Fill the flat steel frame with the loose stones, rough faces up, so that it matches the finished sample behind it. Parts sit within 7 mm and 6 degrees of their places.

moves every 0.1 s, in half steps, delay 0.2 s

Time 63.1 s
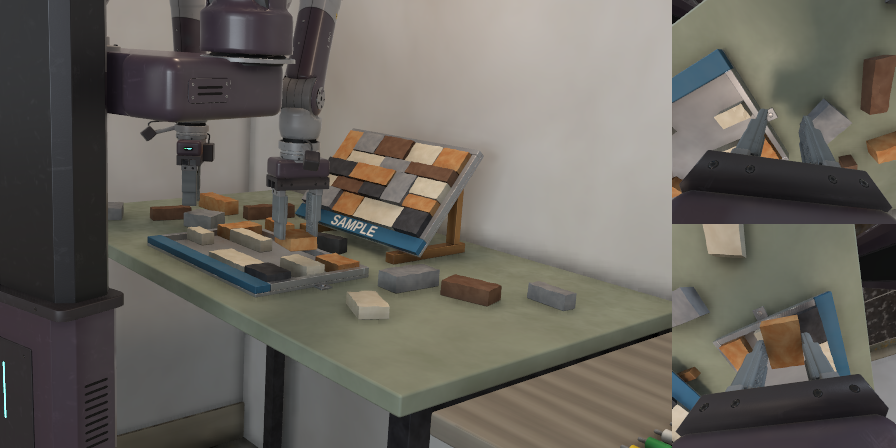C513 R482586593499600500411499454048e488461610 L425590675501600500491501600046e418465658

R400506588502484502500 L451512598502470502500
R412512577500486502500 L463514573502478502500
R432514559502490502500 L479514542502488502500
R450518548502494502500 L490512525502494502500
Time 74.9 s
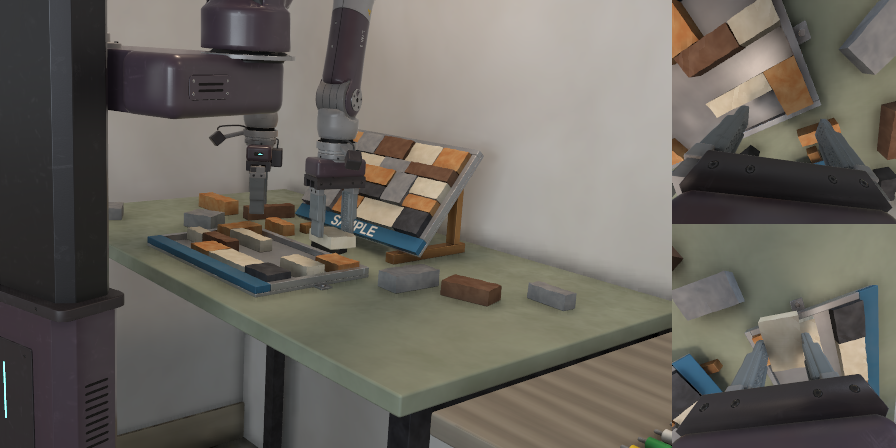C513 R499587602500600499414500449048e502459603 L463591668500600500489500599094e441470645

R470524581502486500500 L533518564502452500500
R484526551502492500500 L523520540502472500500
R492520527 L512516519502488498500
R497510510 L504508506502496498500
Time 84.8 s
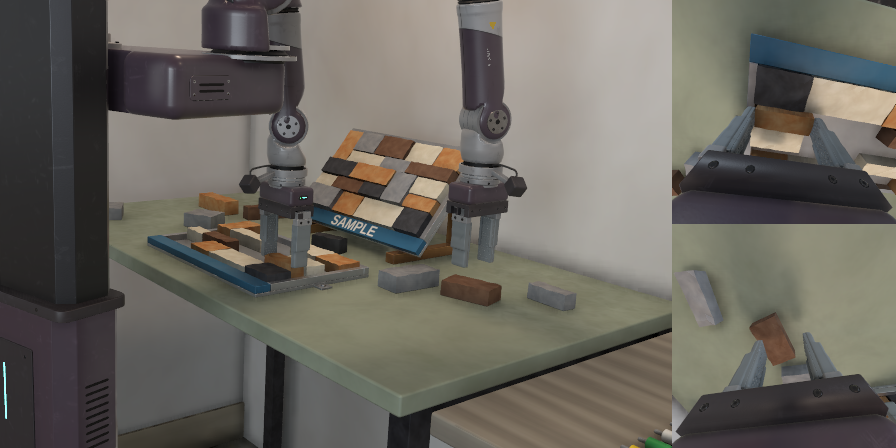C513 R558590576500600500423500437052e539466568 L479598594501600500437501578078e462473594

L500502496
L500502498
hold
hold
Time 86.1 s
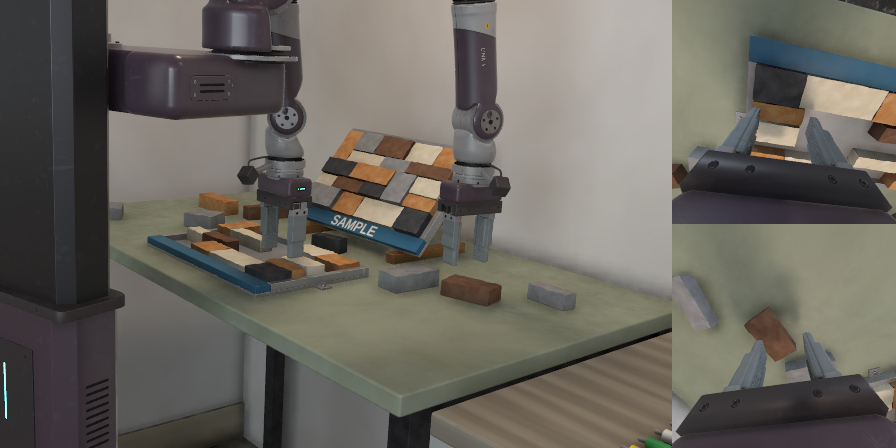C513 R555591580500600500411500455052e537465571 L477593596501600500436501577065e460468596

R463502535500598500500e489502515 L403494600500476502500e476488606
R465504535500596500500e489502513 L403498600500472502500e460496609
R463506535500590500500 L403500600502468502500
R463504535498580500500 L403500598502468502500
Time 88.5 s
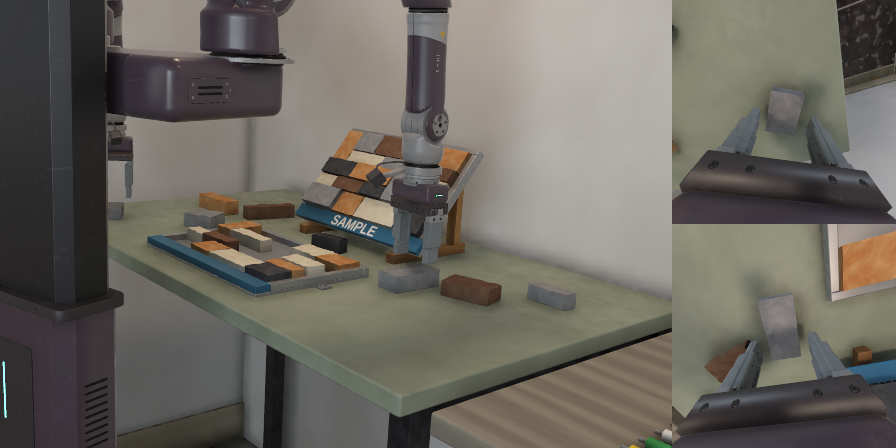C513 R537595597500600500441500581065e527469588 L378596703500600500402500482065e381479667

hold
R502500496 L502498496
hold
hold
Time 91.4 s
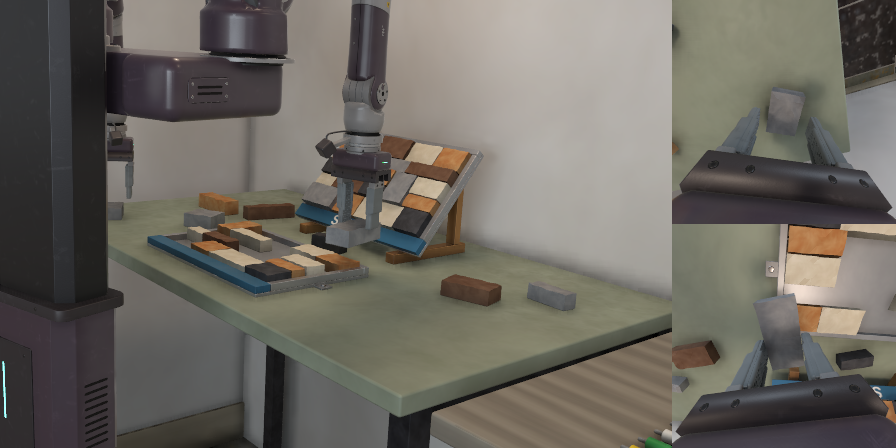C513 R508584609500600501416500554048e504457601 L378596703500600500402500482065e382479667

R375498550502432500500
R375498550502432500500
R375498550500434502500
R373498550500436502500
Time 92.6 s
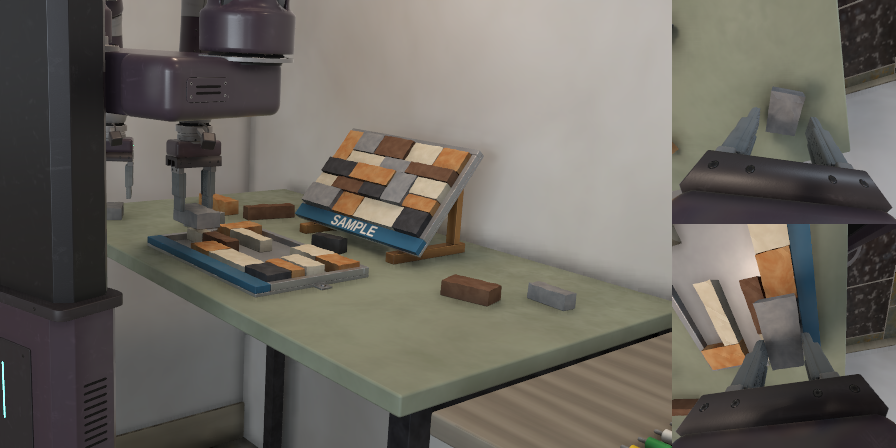C513 R431588642500600499421500439048e442468611 L378596703500600500402500482065e382479667

R500498498500500500500
hold
hold
R500498498 L500500498
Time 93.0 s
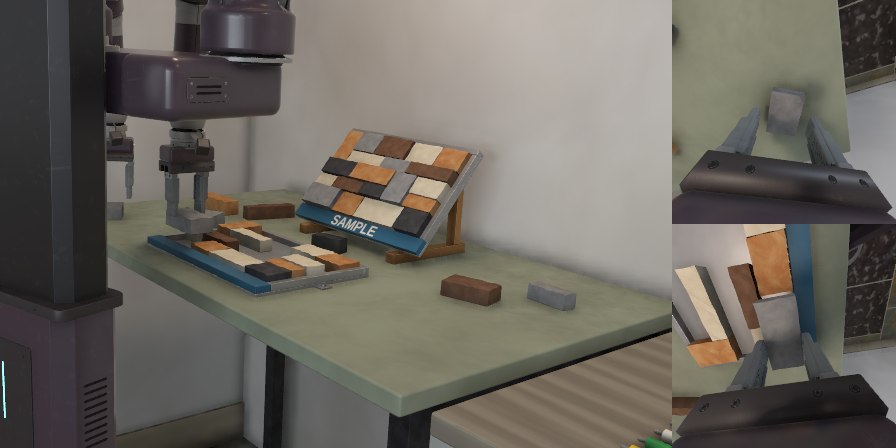C513 R429590643500600500422500437048e441471611 L378596703500600500402500482065e382479667

R500502498 L500504496
R502504498 L500506496
R502504498 L500506498
R500502498 L502506498
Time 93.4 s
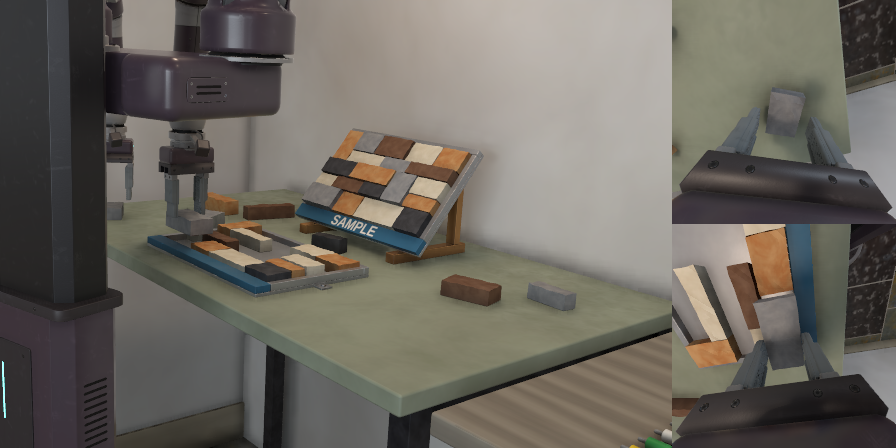C513 R429591643500600500422500437048e441471612 L378597703500600500402500482065e382479667

R500502498 L502508496
L500508498
R500498496 L500506498
R500498496 L500506496
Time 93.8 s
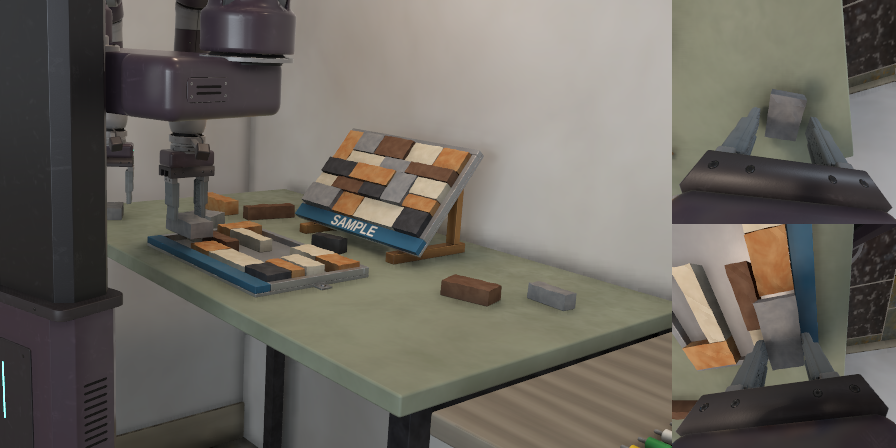C513 R429593643500600500422500437048e441473612 L378599703500600500402500482065e382481667

L502508496
R500500498 L502506498
R500502498 L500500498
R502504496
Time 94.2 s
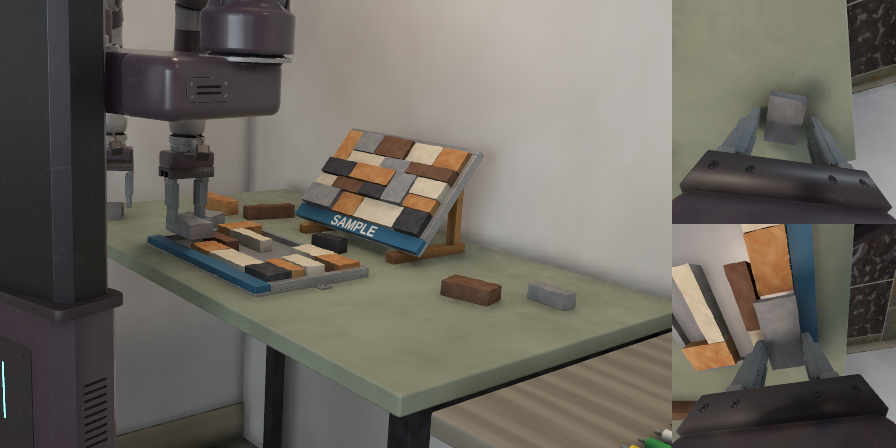C513 R429593643500600500422500437048e440473612 L378601703500600500402500482065e382484667

R502506496
R502504498
R502498500
R502496500
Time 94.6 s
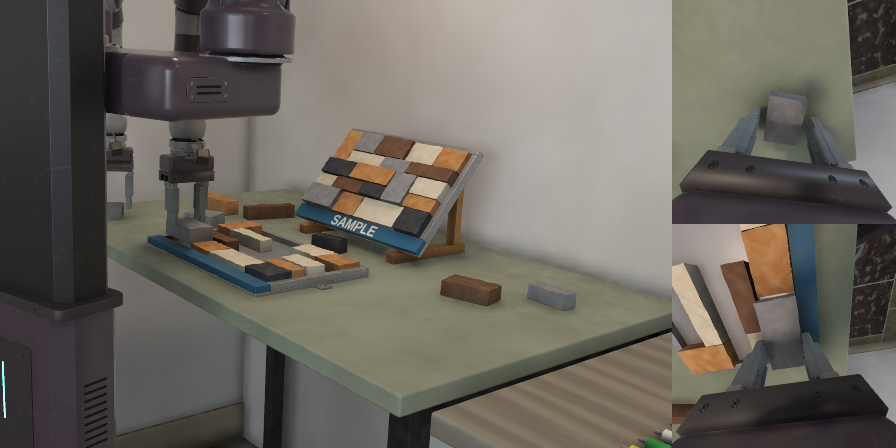C513 R429595643500600500422500437048e440475612 L378602703500600500402500482065e382484667

hold
R502500498
R502502498
R502504498
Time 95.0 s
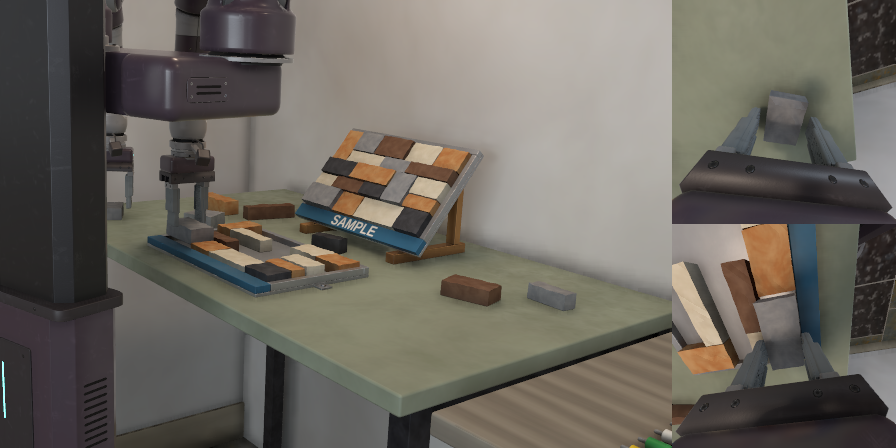C513 R429595643500600500422500437048e441475612 L378602703500600500402500482065e382484667

R500504496
R500504498
R500504498
R500504498
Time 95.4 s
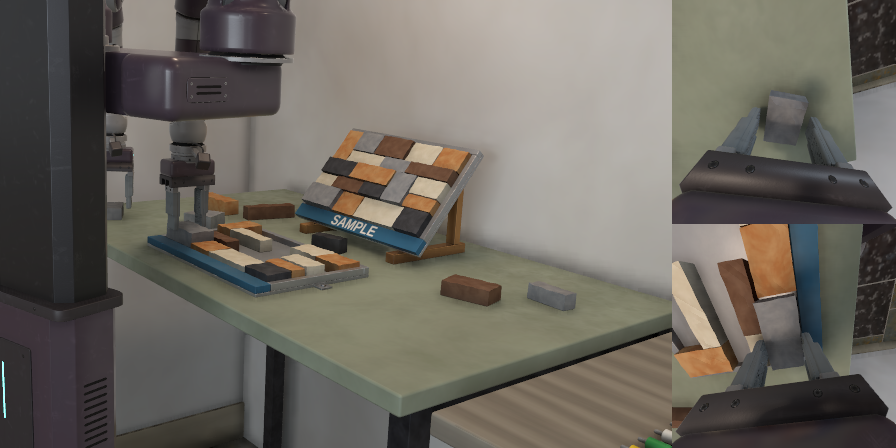C513 R429597643500600500422500437048e441477612 L378602703500600500402500482065e382484667

R500504498
R500502498
hold
R500496498
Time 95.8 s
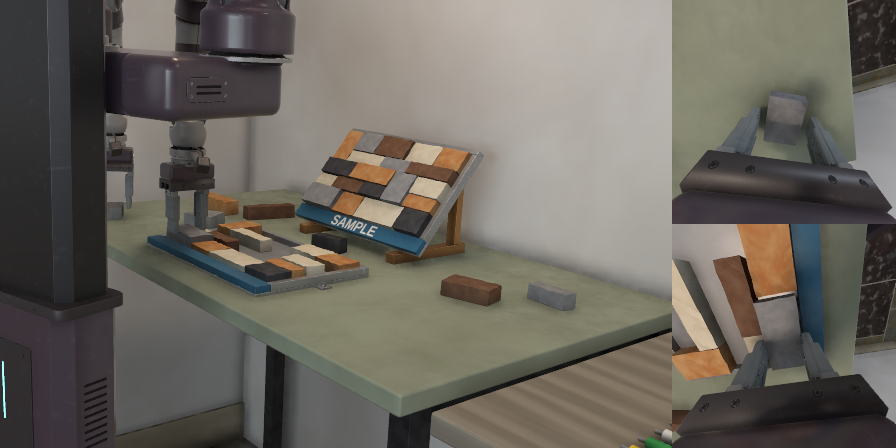C513 R429599643500600500422500437048e441479613 L378602703500600500402500482065e382484667

hold
L502498498500500500470
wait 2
L500496496
hold
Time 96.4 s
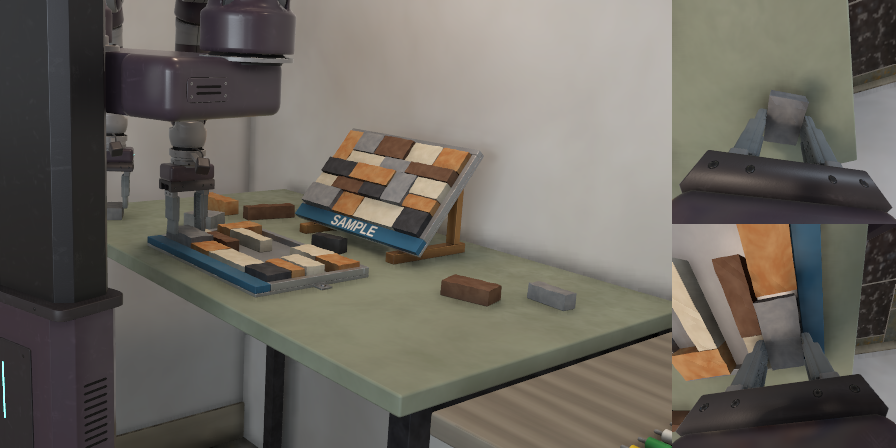C513 R429599644500600500422500437048e440479613 L378602703500600500402500482048e382484667

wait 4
L500494496
hold
hold
hold
R502498496502500500514
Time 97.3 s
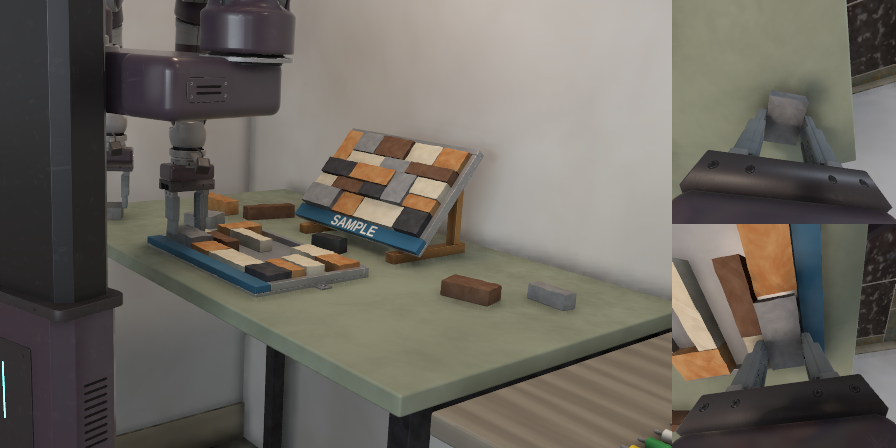C513 R429599644500600500422500437048e440479613 L378601703500600500402500482048e382484667

R502498496502500500508
hold
R500498496
R506486494 L504482496
R515468491 L508460493
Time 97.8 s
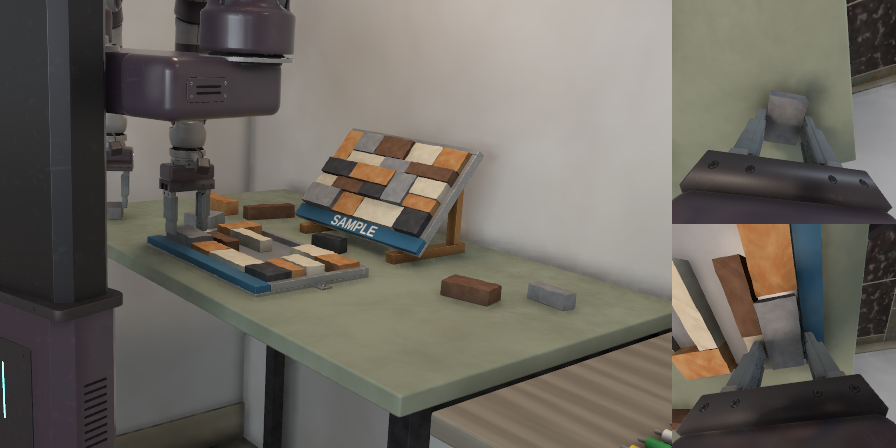C513 R429599644500600501422500437056e440479612 L378601703500600500402500482048e382484667

R541460481500500500489 L525442484500498500500
R580466466 L556432468500494500500
R611476455 L585436453500490500500
R626486448498502500500 L608454442498486500500
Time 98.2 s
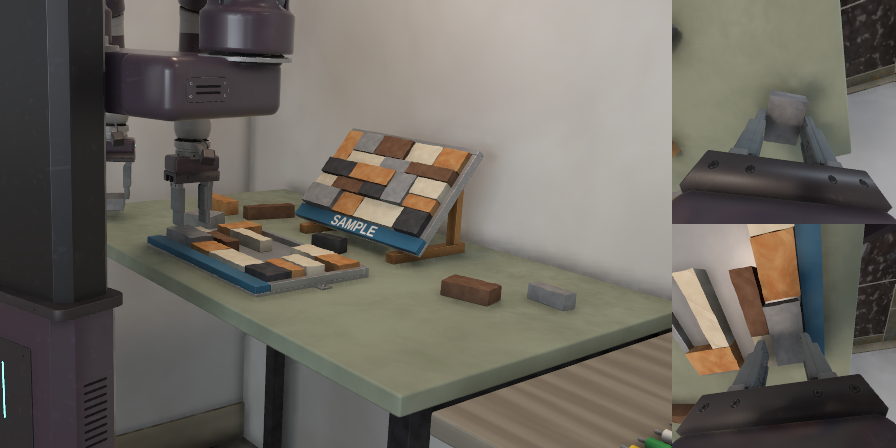C513 R433594642500600501423500437045e443472612 L380594702500600500402500482048e383476667

R632492446 L617474435498482500500
R632496446 L619488435498478498500
R630498446500502498500 L617494435498478498500
R630498446 L619496433498478498500
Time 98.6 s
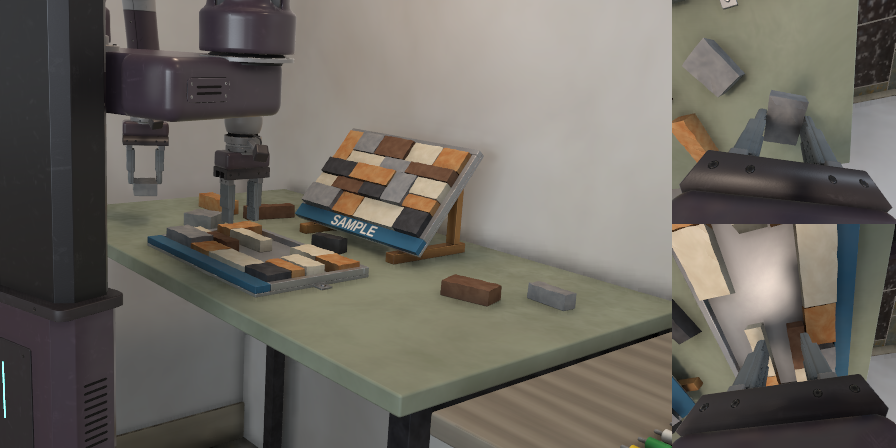C513 R460590632499600500422500437045e462465614 L402585690499600501404499471048e399463662

R632500446 L621498431500476498500
R634500446498502500500 L621498431500476498500
R635498450 L621500433500478498500
R633498454500502500500 L619502433500480500500
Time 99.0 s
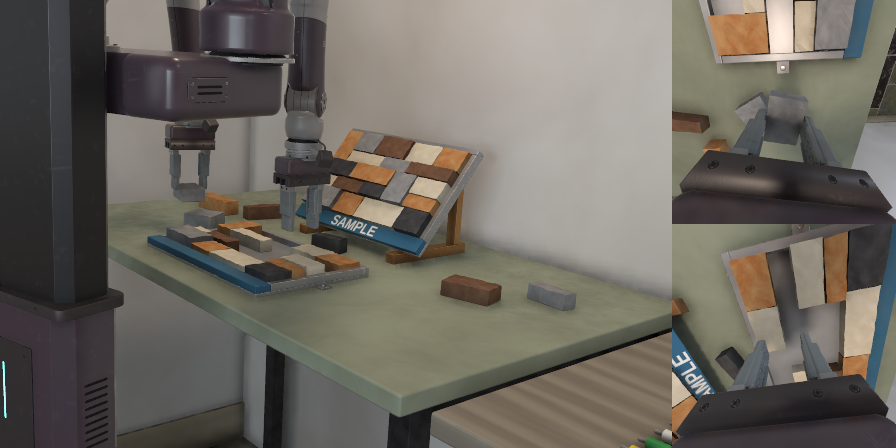C513 R489590621500600501421501438045e487463611 L428584676500600500411500455048e419461655

R635498456 L612508437500482498500
R635496456500502500500 L598518444498486498500
R635496456 L575522456498492498500
R635498450500502498500 L548522472500496498500
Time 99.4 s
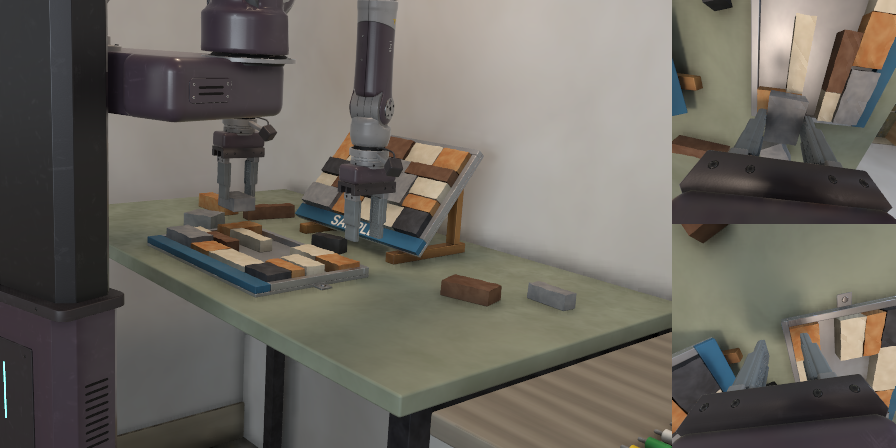C513 R519590609500600500421500439045e512463600 L454585663499600501419500441048e437463644

R632500448 L523518484
R632500448498502498500 L508510493500498498500
R633498450 L502504498
R633502450500502496500
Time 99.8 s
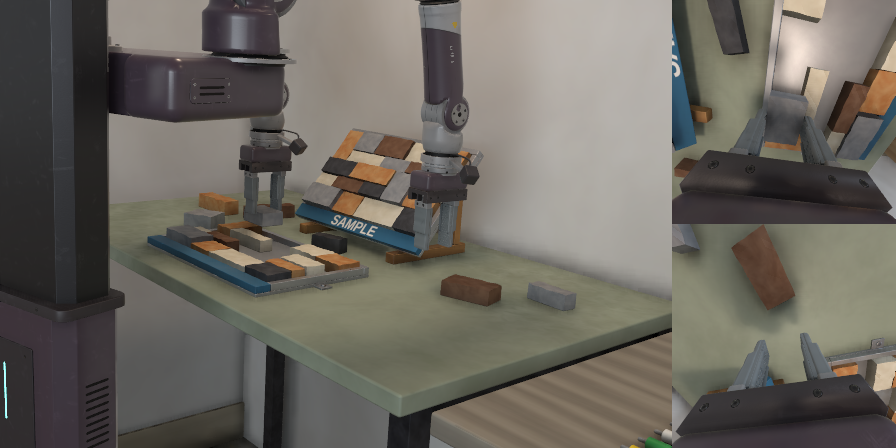C513 R548590599499600500420500440045e530467584 L466591656500600500422500438048e445469639

R627508450500502496500
R611512457
R586516467
R556518478
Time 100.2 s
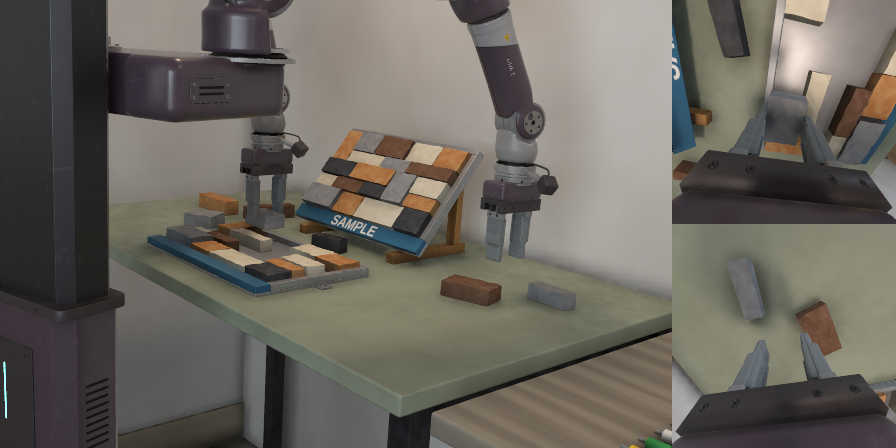C513 R581592587499600500419499441045e541481568 L467591656500600500422500437048e445470639

R531514488
R512508495
L496496500
hold
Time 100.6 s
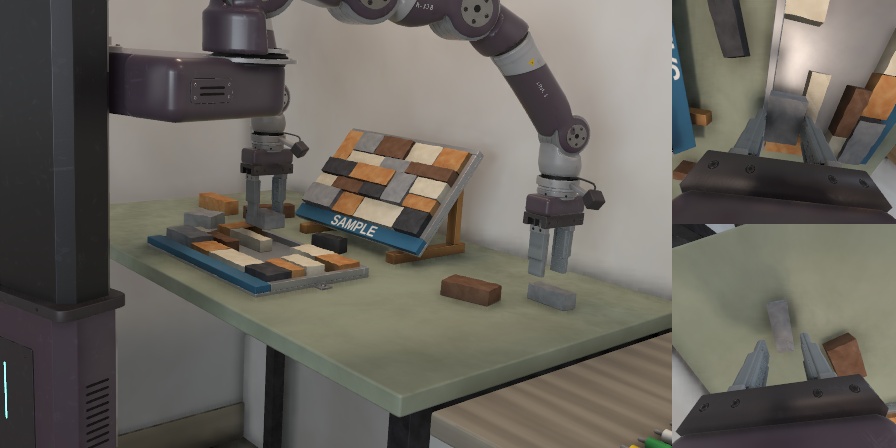C513 R591595582499600500419499441045e543490565 L467591656500600500422500437048e445470639

hold
hold
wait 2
R494498500 L496500500
L494500502
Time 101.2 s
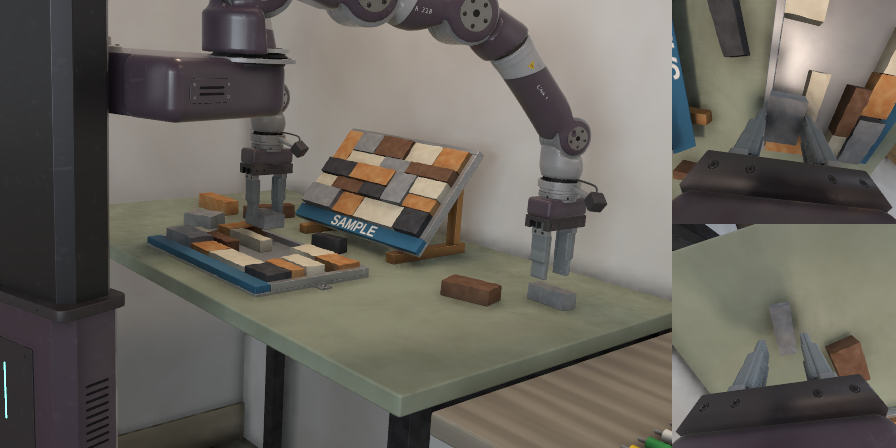C513 R592596582500600500419500441045e543491565 L467591656500600500422500437048e445469639

R494496500
R496496500
hold
hold
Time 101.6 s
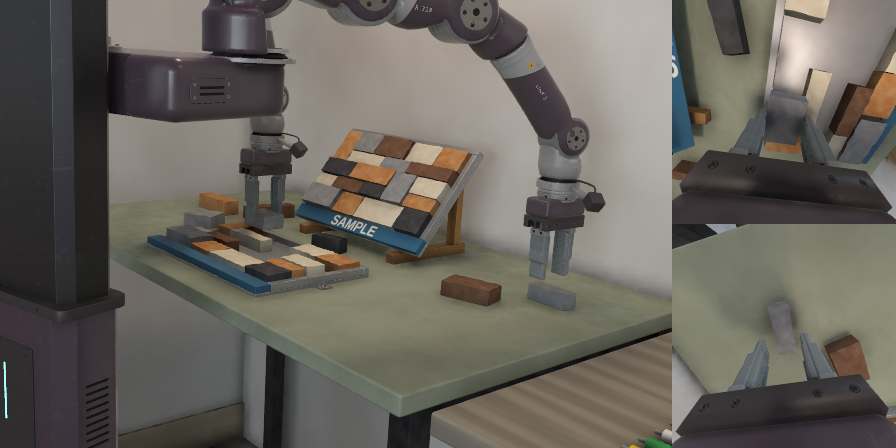C513 R591596583500600500419500441045e543491565 L466592656500600500422500437048e445470639

R496500498 L498500500
R496504500 L496504500
R498508500 L496506500
R498508500 L498506500
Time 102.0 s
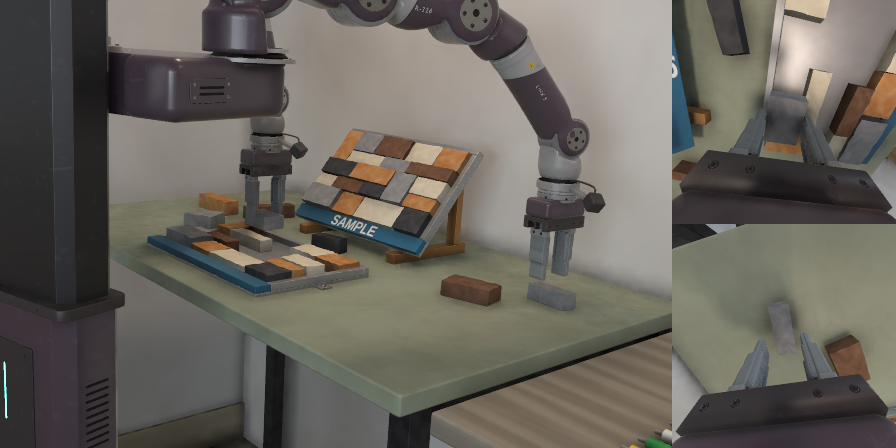C513 R591596583500600500419500441045e543491565 L466592656500600500422500437048e445470639

R498506498 L498506500
R496508498 L498508500
R496508498500502500500 L498508500
R496506500 L496506498
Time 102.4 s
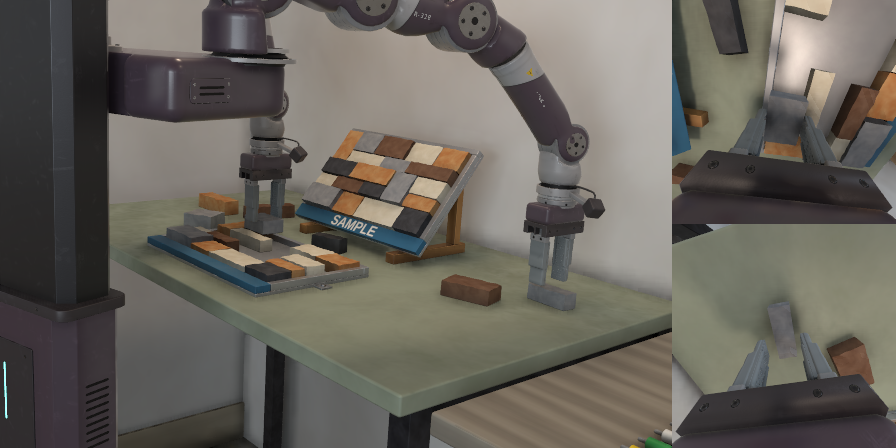C513 R592599583500600500419500441045e542494565 L466594656500600500422500437048e445472640

R498506500
R498508500 L494500496
R496508498
R496506498
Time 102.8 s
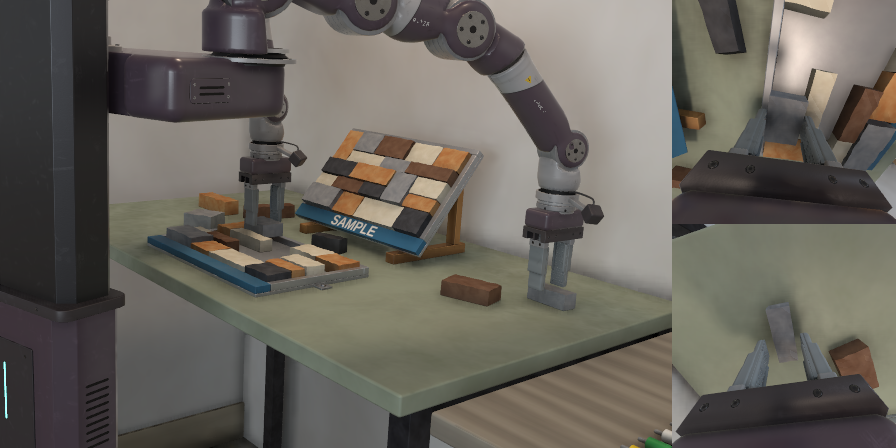C513 R592601583500600500418500442045e542497565 L466596656500600500422500437048e445474640

R498504498 L498500500
L498504500
R496496500 L496504500
L498504500
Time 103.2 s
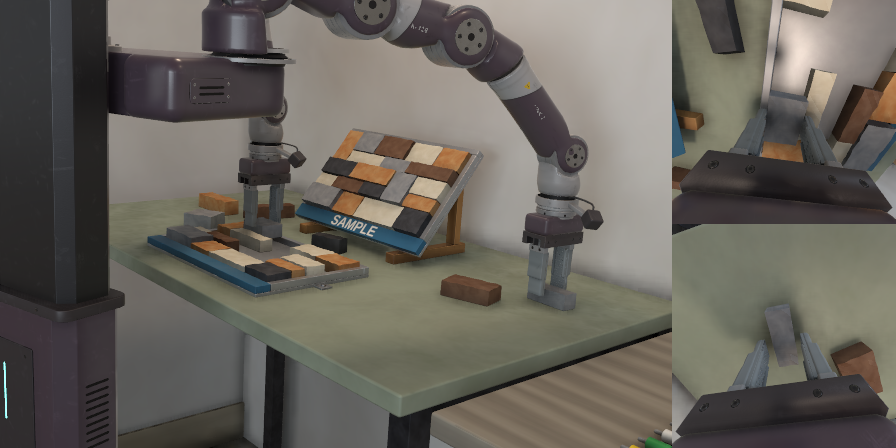C513 R592603583500600500418500442045e542500564 L466597656500600500422500437048e445474640

L496504500
L494504502
L494502502
hold
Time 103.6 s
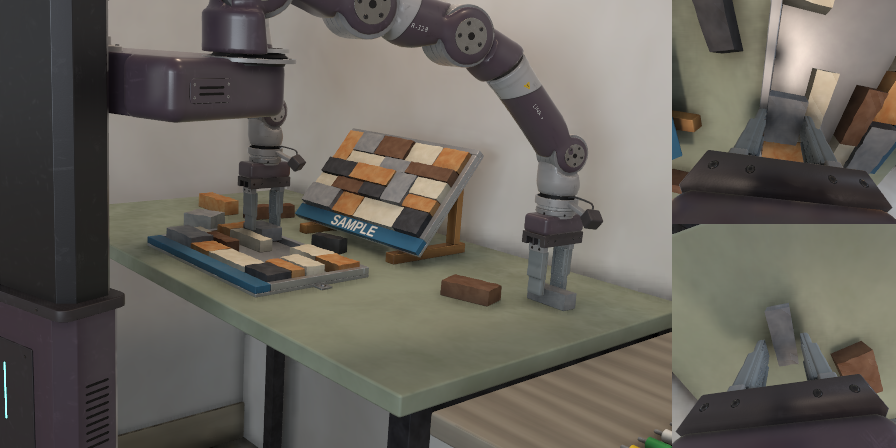C513 R591603583500600500418500442045e542499564 L465598656500600500422500437048e446476640

L496498500
R496498498500500500472
hold
R498496500
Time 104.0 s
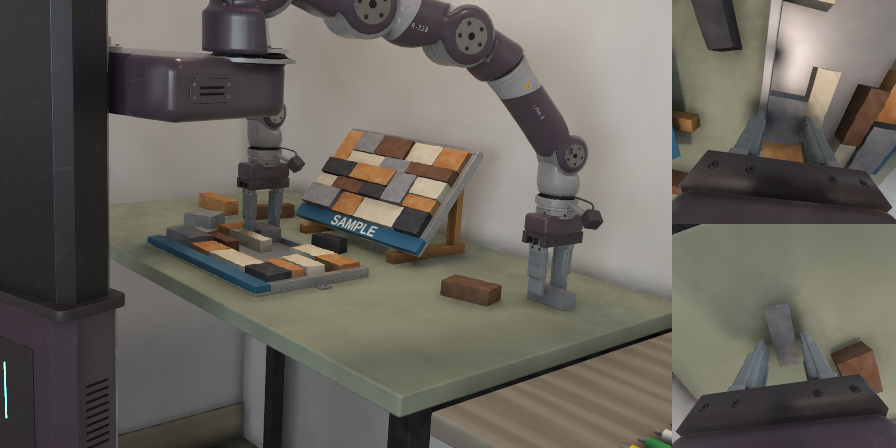C513 R592603583500600500418500442045e542499564 L465599657500600500422500437048e445476641

hold
hold
hold
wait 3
R496494498
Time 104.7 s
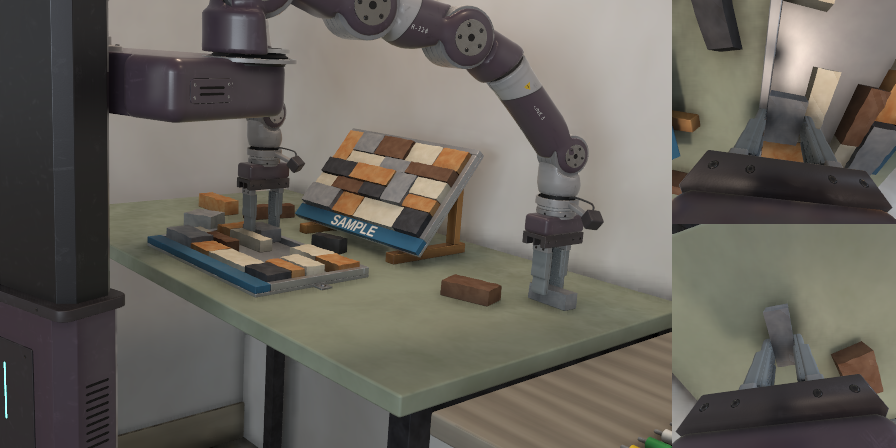C513 R592603583500600500418500442028e542500564 L465599657500600500422500437048e445476641

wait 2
R496496500
L496498500500500500515
L496498500500500500508
hold
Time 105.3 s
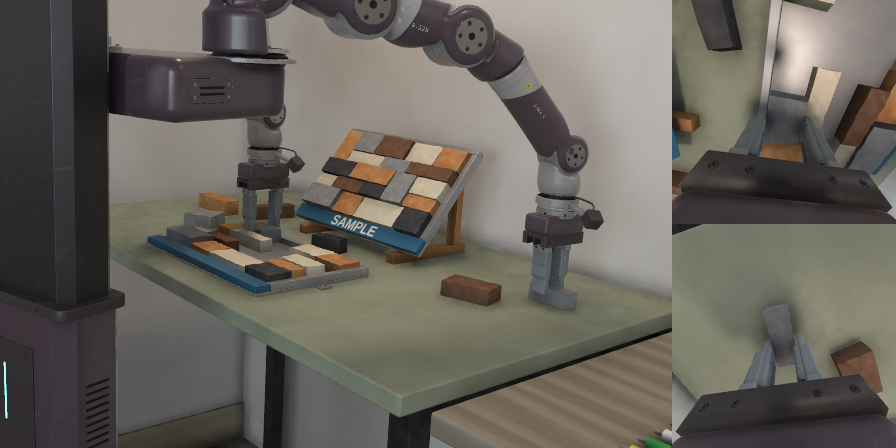C513 R592603583500600500418500442028e542500564 L465599657500600500422500437048e445476641

hold
R496494498
R494478500 L492482503
R488454503 L483462509502500500496
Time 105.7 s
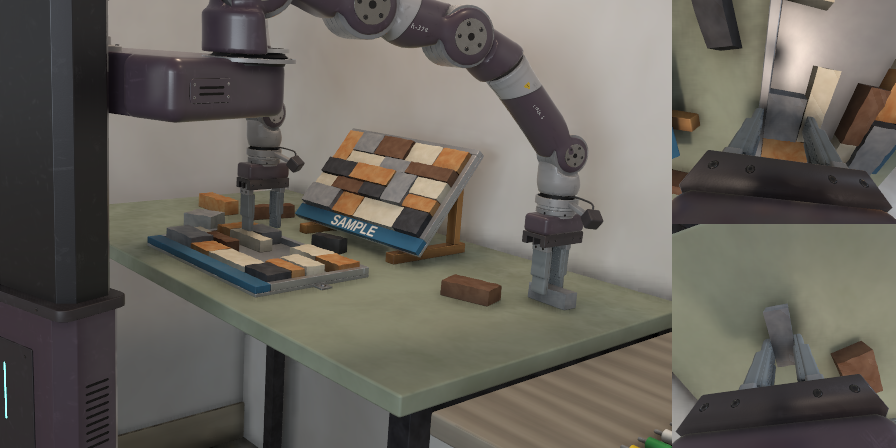C513 R592603583500600500418500442028e542500564 L465599657500600500422500437056e445476641

R461436513 L456458531
R430430525500498500500 L424468554
R401440538 L399480570
R383458547 L390490577
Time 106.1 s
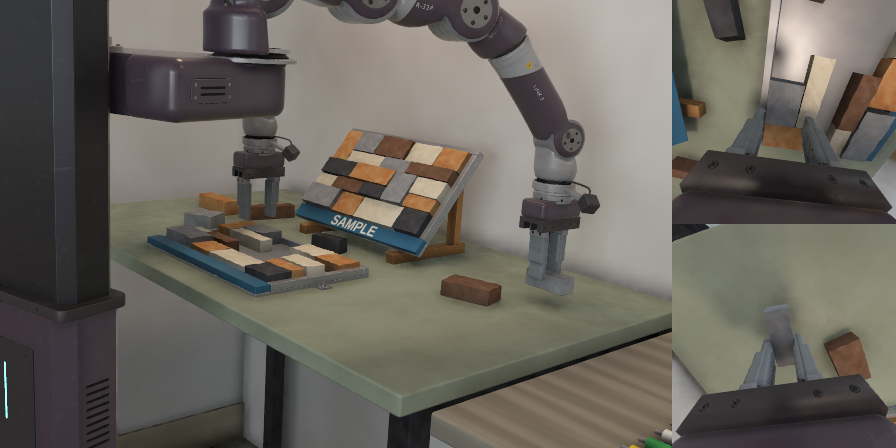C513 R588595584501600500418500442028e542487566 L461593660500600501422501437052e442470643

R377476550500498502500 L397498572
R375488548 L409498563500500502500
R375496548500498504500 L431498545
R375498548500496504500 L454500532
